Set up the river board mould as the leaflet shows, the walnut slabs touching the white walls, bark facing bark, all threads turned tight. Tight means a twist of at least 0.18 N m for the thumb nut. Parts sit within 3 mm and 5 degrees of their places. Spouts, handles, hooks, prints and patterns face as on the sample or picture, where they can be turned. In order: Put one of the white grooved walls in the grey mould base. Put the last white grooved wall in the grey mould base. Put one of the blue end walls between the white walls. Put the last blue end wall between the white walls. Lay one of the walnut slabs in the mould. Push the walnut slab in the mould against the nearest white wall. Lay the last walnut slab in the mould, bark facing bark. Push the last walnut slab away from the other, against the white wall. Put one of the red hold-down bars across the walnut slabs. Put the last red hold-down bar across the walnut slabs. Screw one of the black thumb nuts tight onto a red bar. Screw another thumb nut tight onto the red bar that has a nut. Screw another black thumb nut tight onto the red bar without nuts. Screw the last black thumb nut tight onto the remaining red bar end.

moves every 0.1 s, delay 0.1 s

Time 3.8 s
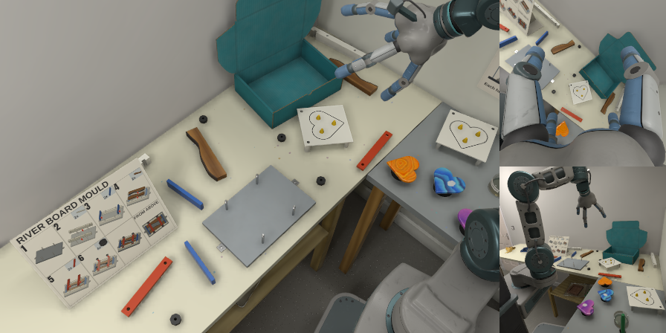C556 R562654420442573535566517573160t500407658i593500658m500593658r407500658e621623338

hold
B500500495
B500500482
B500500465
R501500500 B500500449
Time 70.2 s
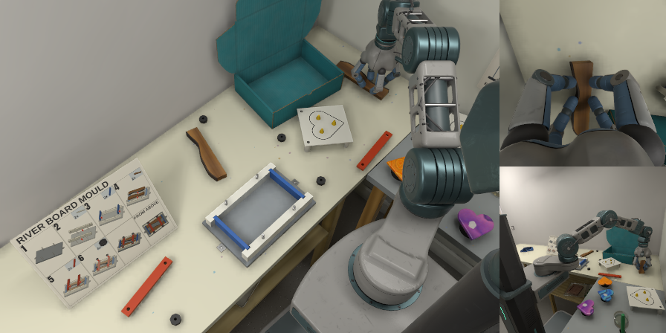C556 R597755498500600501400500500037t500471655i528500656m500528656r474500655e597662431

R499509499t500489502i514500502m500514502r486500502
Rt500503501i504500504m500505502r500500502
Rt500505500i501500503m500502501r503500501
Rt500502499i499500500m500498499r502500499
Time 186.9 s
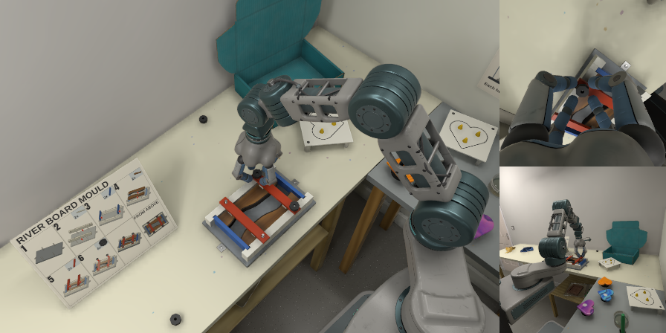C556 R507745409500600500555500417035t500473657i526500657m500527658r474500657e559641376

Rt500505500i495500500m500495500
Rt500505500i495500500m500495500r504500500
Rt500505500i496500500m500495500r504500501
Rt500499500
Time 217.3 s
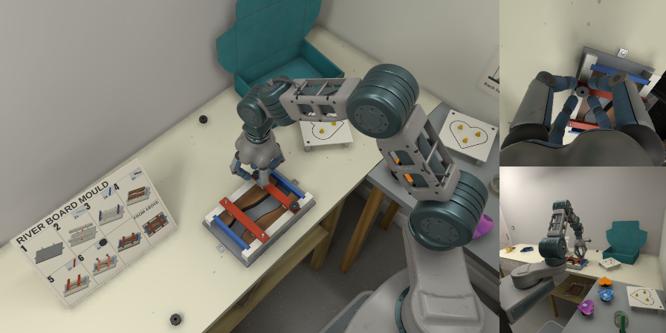C556 R507745409500600500528500404032t500474657i526500657m500525658r474500657e559641377

R500500499500489500500t500507496i489500495m500488494r512500494
R500500500t500513493i480500489m500479488r521500488
Rt500510496i484500493m500484492r515500493
R500499500500503500500t500511495i483500491m500482490r517500491
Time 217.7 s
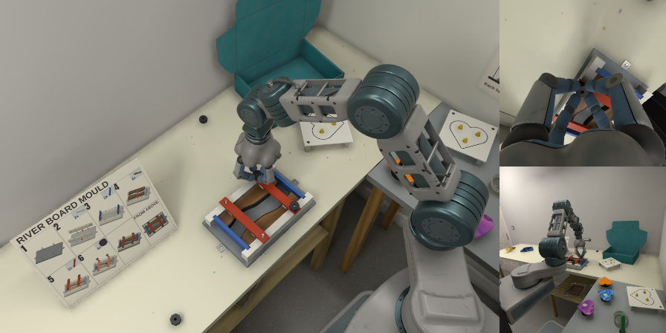C556 R507745409500600500553500415018t500480655i519500655m500518656r481500656e559641376

R500499500500516500500i483500491r518500491
R500499500500530500500t500512495i482500491m500481490
R500499500500538500500t500513494i480500489m500480489r520500489
R500500500500539500500t500514493i478500487m500477487r522500487
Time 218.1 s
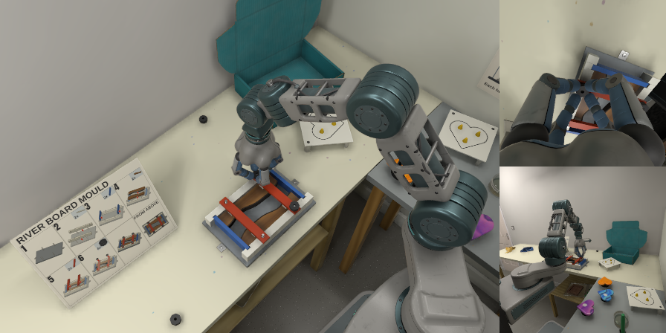C556 R507745409500600500525500403018t500481656i519500656m500518656r482500656e559641376

R500500500500539500500t500516491i475500485m500475484r525500485
R500500500500539500500
R501500500500539500500m500475485
R501500500500539500500e502500500
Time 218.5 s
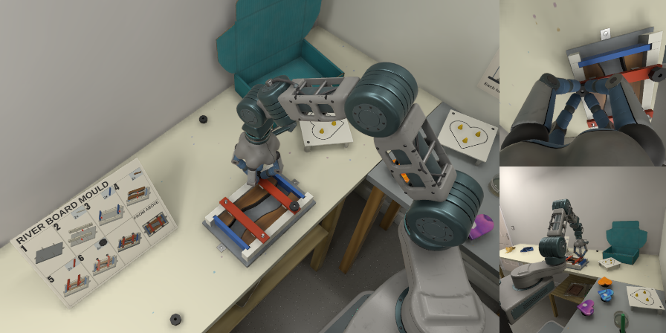C556 R507745409500600500475500403017t500481655i518500655m500518656r482500656e558640376

R501500500500539500500
R501500500500539500500
R501500500500539500500
R501500500500538500500
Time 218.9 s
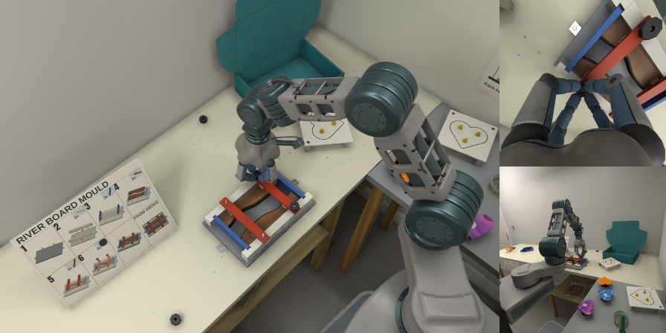C556 R507745409500600501421500438017t500481655i518500655m500518656r482500656e558640376

R501500500500539500500
R501500500499539500500
R501500500499539500500
R501500500500539500500
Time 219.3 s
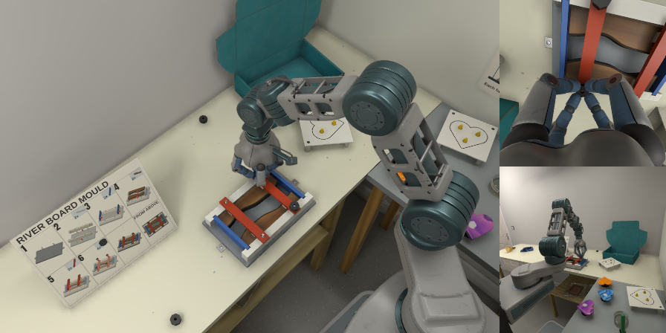C556 R507745409500600500401500483017t500481655i518500655m500518656r482500656e557639376

R501500499500539500500
R501500499500539500500
R501500499500539500500
R501500499500539500500e501500499
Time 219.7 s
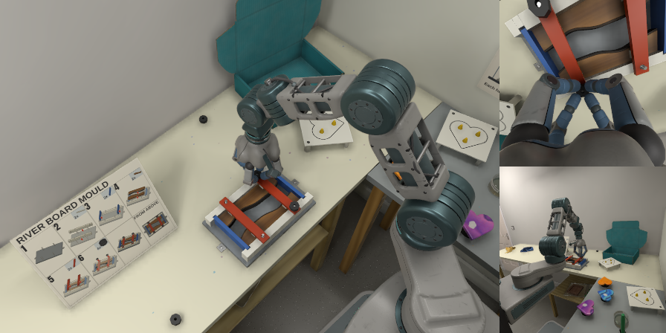C556 R507745409500600501411499546017t500481655i518500655m500518656r482500656e556638376

R501500499499540500500
R501500499499538500500
R501500499500529500500
R501500499500520500500
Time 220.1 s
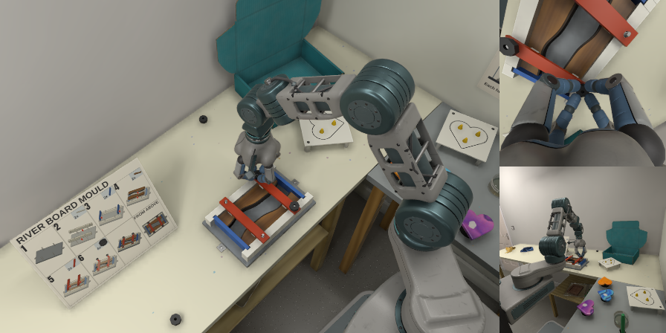C556 R507745409500600500444500583018t500481655i518500655m500518656r482500656e556638376

R500500500500495500500
hold
hold
hold
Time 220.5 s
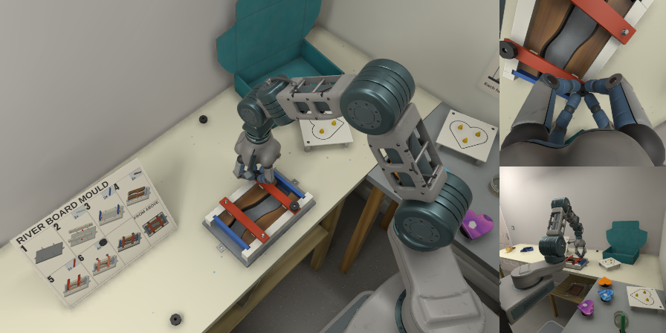C556 R507745409499600500447499585017t500481655i518500655m500518656r482500656e555638376

hold
R500500500500507500500
R500500500500512500500
R500500500500510500500
hold
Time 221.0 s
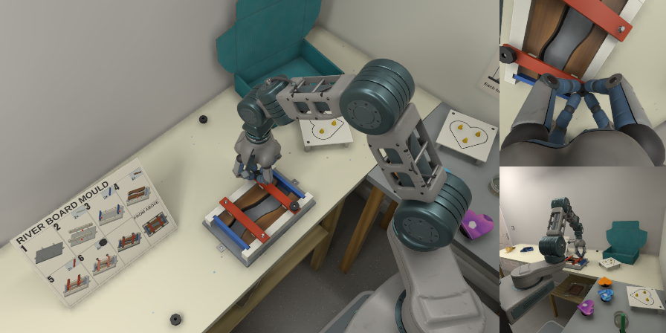C556 R507745409500600500454499589017t500481655i518500655m500518656r482500656e555637375

hold
R500500500t500511495i481501490m500480489r519501490
R500499500t500504498i493500497m500493497r507500497
Rt500499500i501500500m500501500r499500500
R500498500t500497500i503500500m500503500r497500500
R499490501501502500500t500496500i504500500m500505500r495500500
R496483502501504501500t500492500i508500500m500509500r492500500
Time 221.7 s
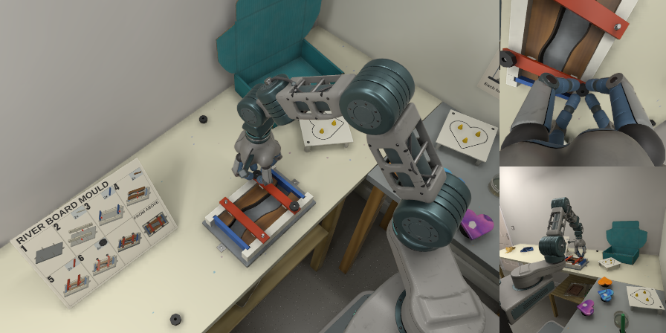C556 R507745409500600500457499590022t500479656i521500656m500520657r479500656e555637375

R490484504503508504500t500493501i507500501
R485490508505513506500t500493501i508500501m500508501r492500501
R483495509506515507500t500492501i509500501m500509501r491500501
R482497509506516507500
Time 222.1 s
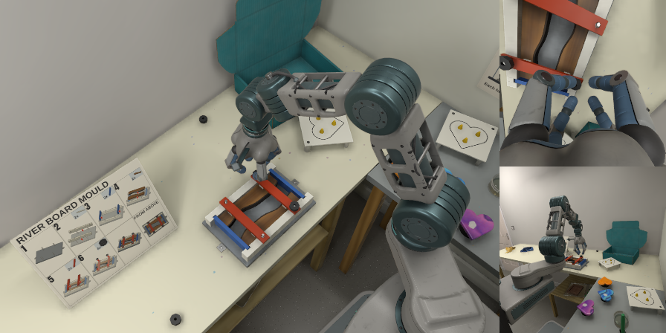C556 R503739411495600505468494595039t500471657i528500657m500529657r472500657e557635373

R483499509505517508500
R484500510504517508500
R485500511504516508500i501500500r499500500
R485500511504516509500
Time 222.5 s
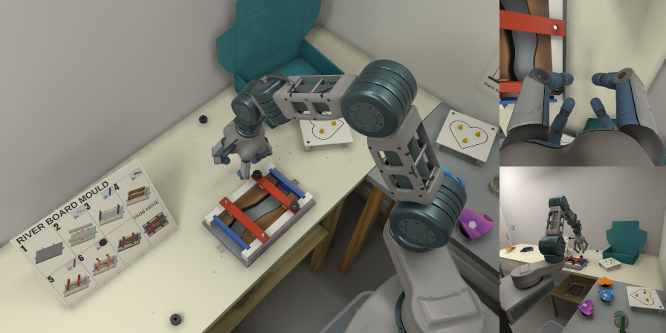C556 R495738415486598514494485599052t500464657i535500657m500535658r465500657e555635372

R487500511503516509500
R489500512502516509500
R489500513502516510500
R489500513502516510500
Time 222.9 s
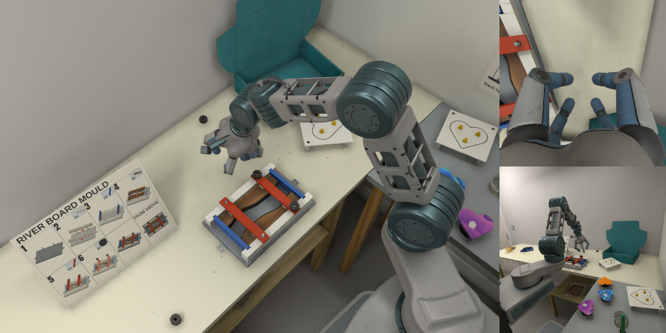C556 R489738420478595522520482596052t500464657i536500657m500536658r464500657e553636372

R490500513502516510500
R490501513501516510500
R491501513501516510500
R491500514500515511500
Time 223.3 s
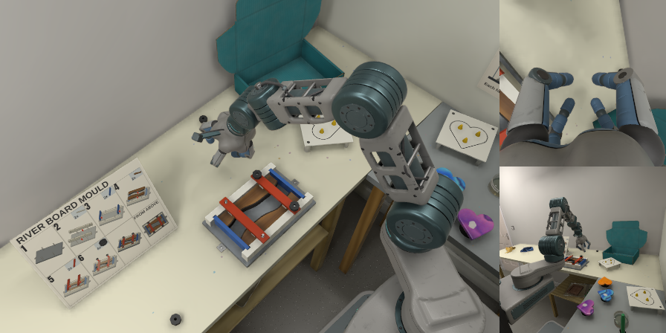C556 R485738425471591529542484590052t500464657i536500657m500536658r464500657e551637373

R492500514500515511500
R493500515500515511500
R493500515500514512500e500505505
R493500515500514512500e501508506
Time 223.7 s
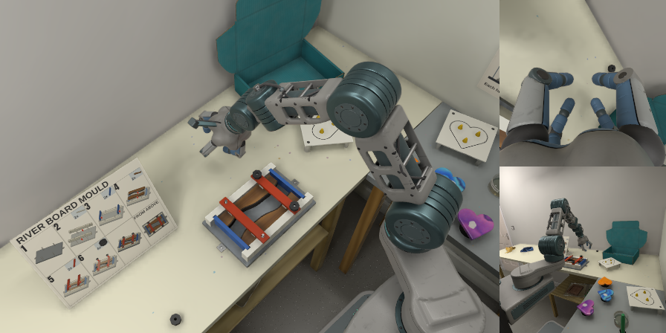C556 R480738432464586537565495576052t500464657i536500657m500536658r464500657e550638375

R494500516499514512500e499506506
R493500515499514513500
R494501515499513513500
R496500517499513513500
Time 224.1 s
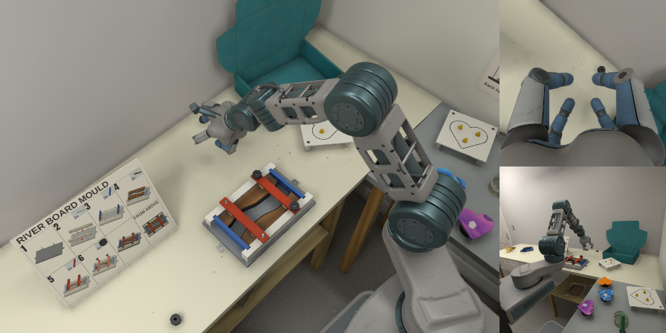C556 R477738439458580543579509560052t500464657i536500657m500536658r464500657e549641377

R497500518498513514500
R497500518498512514500
R499501519499512515500
R499501519499512515500
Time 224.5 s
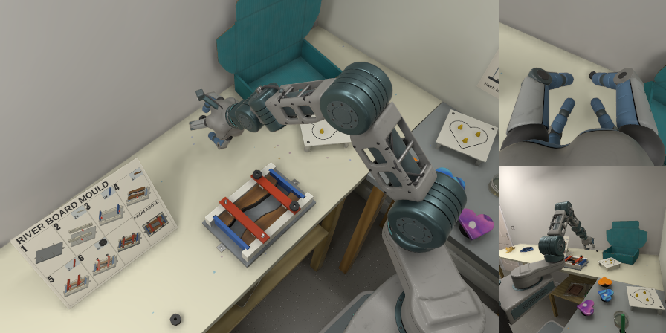C556 R475738446452572549586528543052t500464657i536500657m500536658r464500657e548643380

R500501520498511515500
R500502520498510515500
R501504519499509514500
R500504515500507512500
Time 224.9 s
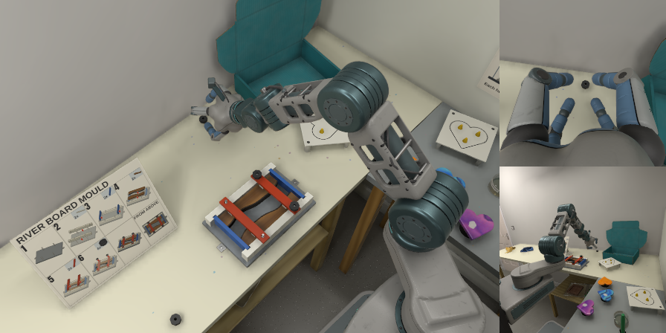C556 R474739455445563556583548527052t500464657i536500657m500536658r464500657e548647385

R500504509500504508500
R501504504500502504500
hold
hold
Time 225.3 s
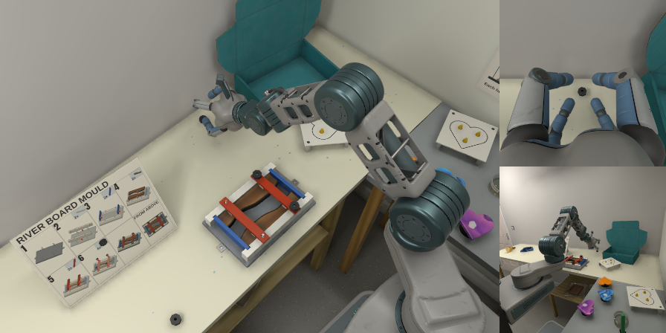C556 R474740460442556559578558521052t500464657i536500657m500536658r464500657e547651388

hold
R496505503500503500500
R491511507500507500500
R487515509501509500500
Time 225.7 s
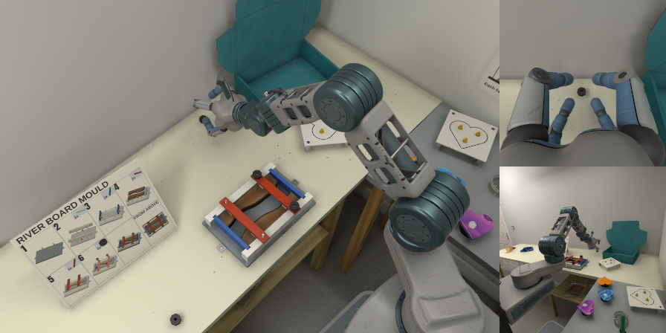C556 R474741460443556560578559520052t500464657i536500657m500536658r464500657e546652388

R487516510501510501500
R489518511501508501500
R491519510501505500500
R495516508
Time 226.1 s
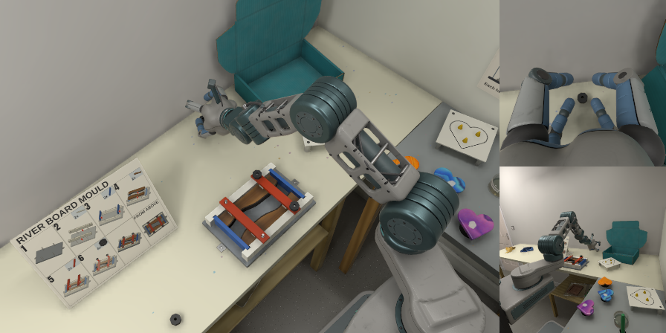C556 R468748465450555567580559510052t500464657i536500657m500536658r464500657e536660387

R496511505t500505500i494500500m500494500r506500500
R499506503t500501500i498500499m500498499r502500499
Rt500504499i492500498m500491498r508500498
R500501498t500504500i496500500m500495500r505500500
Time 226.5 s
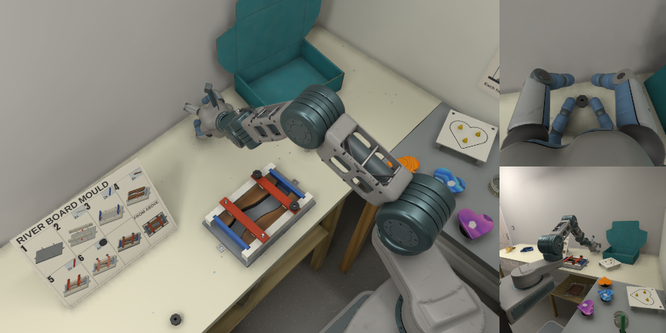C556 R467753467452555569580559509048t500467657i533500657m500533658r467500657e533665388

R501502498r503500501
Rt500503501i498500501m500497501r503500501
R501502499t500504500i496500500m500502500r498500500
Rt500501500i499500500m500499500r502500500
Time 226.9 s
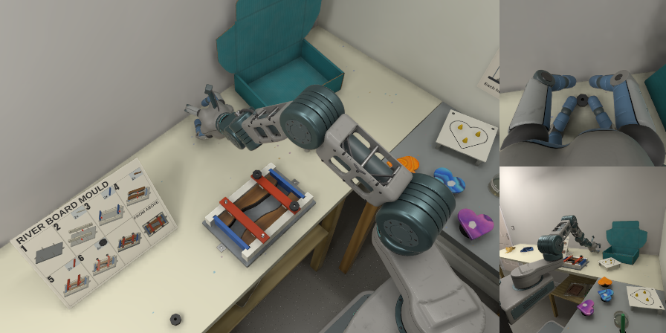C556 R467754467452554569580559509037t500471657i529500657m500528657r471500658e533665388

Rt500504498i493500497m500492497r509500497
Rt500507496i487500494m500485494r516500494
Rt500509496i485500493m500482492r518500492
R500501500
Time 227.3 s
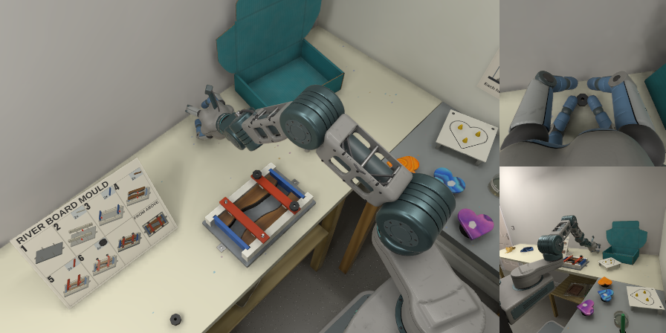C556 R467754467452554569580559509031t500476655i522500655m500526657r473500657e533665388

Ri495500498
Ri499500500m500484493
R500498498
R501490495499499500500
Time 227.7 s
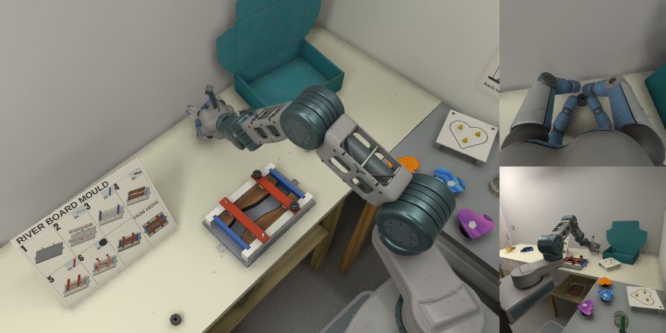C556 R467754467452554569580559509024t500482653i512500650m500525656r474500657e533665388

R503482487498496499500
R507480473496491498500
R509484461495486497500
R510487456495483497500t500502499i498500499m500483492r513500494
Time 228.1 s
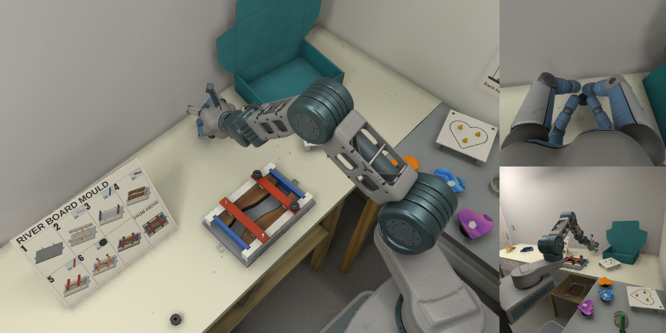C556 R468749462450556566580558511023t500482653i512500651m500524656r478500655e537657386

R510489456496482496500
R510491457497482497500t500502500r513500495e531481493
R509492457498482497500i499500500
R510493458499481498500r512500495
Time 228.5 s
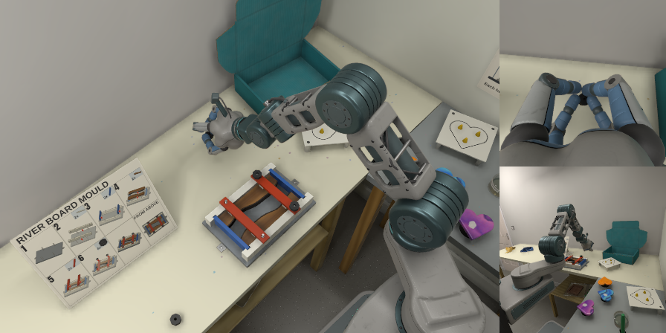C556 R472744444439562549579555527022t500484652i511500650m500524657r480500654e549646383

R509493458499481499500t500491505i515500508m500500501r494500503
R509493459500481500500r493500504
R509493459500481501500r492500504
R509494458501481503500t500497501i505500502
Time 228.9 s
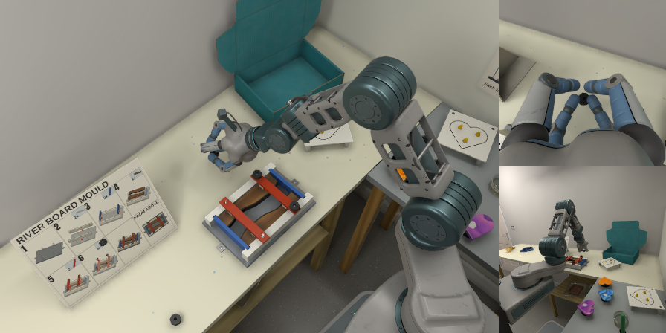C556 R478741423429564529569553549028t500478656i520500656m500525658r477500657e559641381

R509493457501481504500r499500500
R510493455500482505500r502500499
R510494456500483505500
R509495458500484506500
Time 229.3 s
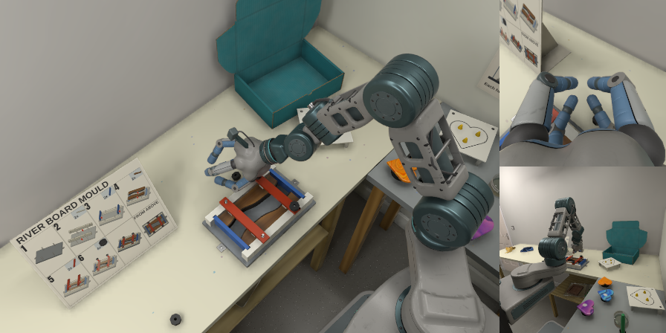C556 R482738404421561510551555566031t500475657i525500658m500525658r473500658e567639380

R507497466499487506500
R505502479499492504500
R502505491
R500504497499499501500
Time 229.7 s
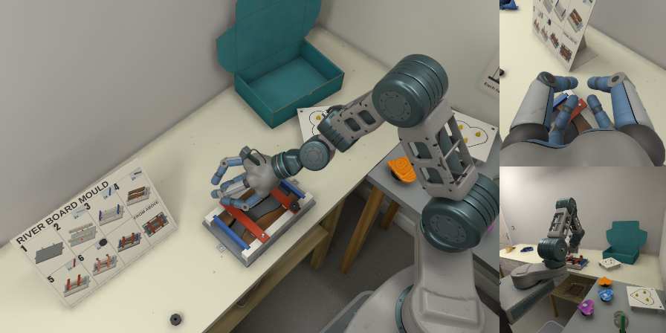C556 R485737391417555496536558573031t500475657i525500658m500525658r475500658e570640382

hold
hold
hold
R498498495504500499500t500498500i503500500m500503500r498500500
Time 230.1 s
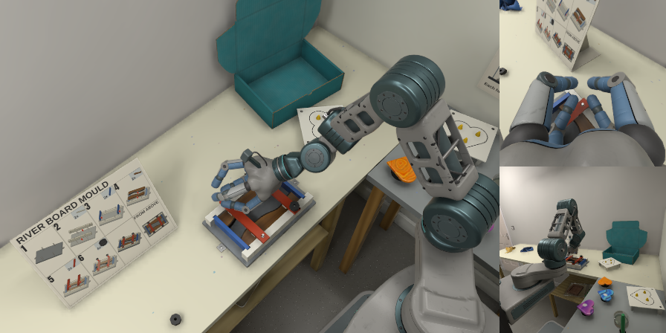C556 R486738389416554495534559573031t500475657i525500658m500525658r475500658e570642382

R495496488508500497500
R492496479512499495500i502500500
R490497476515499494500e488481464
R490498475517499494500e487483461
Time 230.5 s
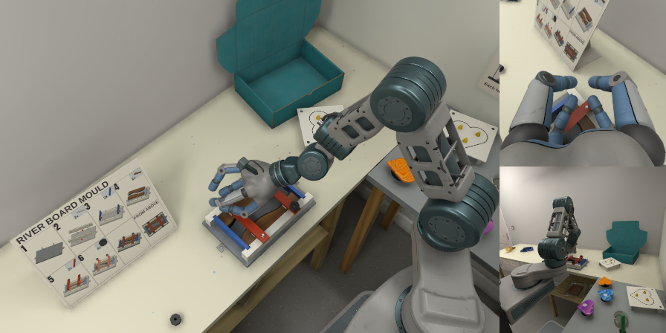C556 R484737385418557500535550579035t500473657i527500658m500527658r473500658e568637376

R490498474518499493500e487487459
R489499474518498493500e489492460
R488498473518498493500e489497462
R489498473518497493500e487499464
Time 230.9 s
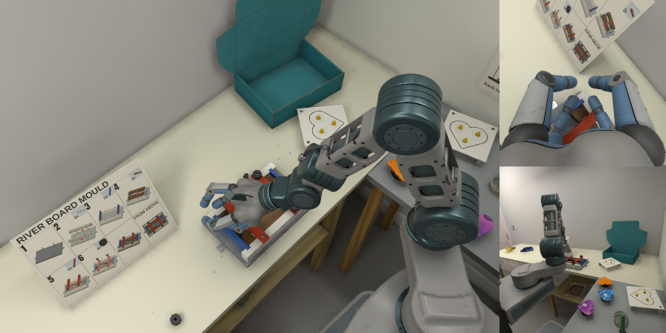C556 R480737374423562513536526590036t500473658i527500658m500528658r473500658e563632359

R489497472518496493500e484502466
R487500470517494493500
R486499468516493494500
R486500466513489494500
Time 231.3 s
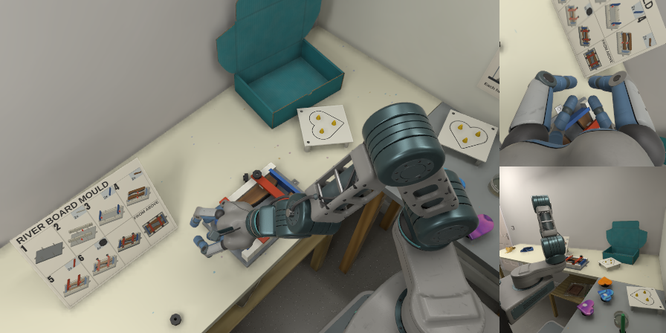C556 R476736362427564524530499595036t500473658i527500658m500528658r473500658e558632345

R485500465509486494500
R487500469505487491500
R489499474501489487500
R490499478499490484500
